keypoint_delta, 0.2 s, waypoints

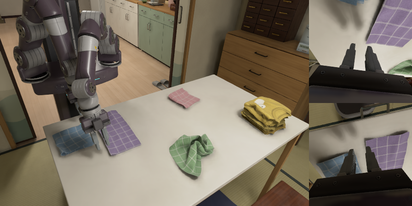R -300 575 779, 7 100 6, 84 -9 54, 27. L -175 576 572, 23 95 -21, 84 -8 54, 27. Base. Camera 1420, 2 56 83, 100 -4 0

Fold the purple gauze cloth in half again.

R503489502493500492493503494 L507488505493503496492500498 B500500500
